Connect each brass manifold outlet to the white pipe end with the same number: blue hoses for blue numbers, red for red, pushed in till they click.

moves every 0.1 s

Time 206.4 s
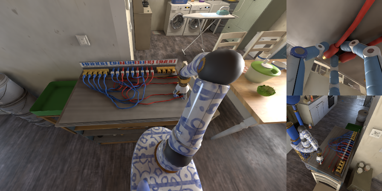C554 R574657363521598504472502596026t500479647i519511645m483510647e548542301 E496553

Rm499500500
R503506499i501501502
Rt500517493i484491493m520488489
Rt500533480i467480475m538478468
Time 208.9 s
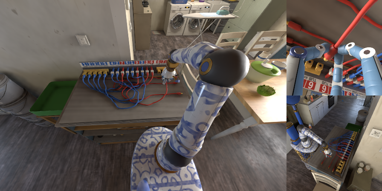C554 R541637388499598522400500496011t500483645i511508641m501510640e548542300 E496553

R487528553
R493530553
R497525544
R498517533
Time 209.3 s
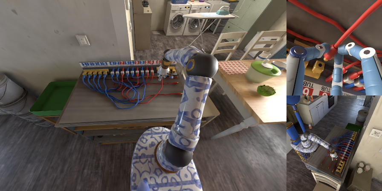C554 R537649408498598521400499494011t500483645i511508641m501510640e549556320 E496553

R499508518
hold
Rt500538470i464478462m527473462
Rt500534476i468480470m524476470
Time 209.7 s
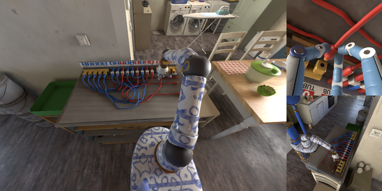C554 R537651413498597522400500495011t500483645i511508641m501510640e549560324 E496553

Rt500530482i473483478m519478478
Rt500530481
R500499503
R497498510500502500500
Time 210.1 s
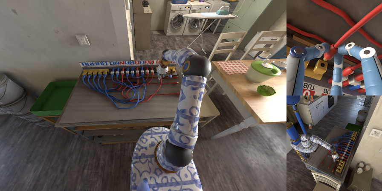C554 R537651413498597523400500495012t500482645i511508642m501510640e548560324 E496553

R496498516500504500500
R496499517
R498500515
R499500512501501500500
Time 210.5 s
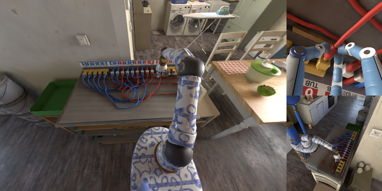C554 R536650420499598522400500498012t500482645i511508642m501510640e547565329 E496553

R499499511501503499500t500532478i470482474m521477474
R498500511501506500500t500536474i466480468m524475468
R498500512501507500500t500539470i463478462m527474463
R497499514501507500500t500540468i462478459m528473460
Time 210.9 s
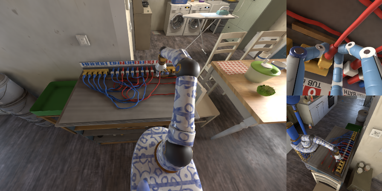C554 R535650423501597522400500505012t500482645i512508642m502509639e544568332 E496553

R497500513501505500500i462478460
R497499510501503500500m526474462
hold
hold
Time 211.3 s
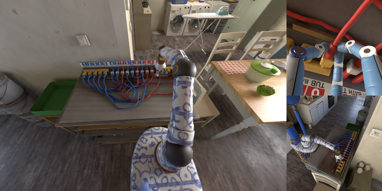C554 R535650425503598521401500511013t500482645i514505642m505508638e543570334 E496553

R499500504501499500500t500535476i465482470m523480470
R501500500500500500500t500515493i484492492m509490491
R501500500t500499500i499500500m499500500
Rt500499500i501500500m499500500
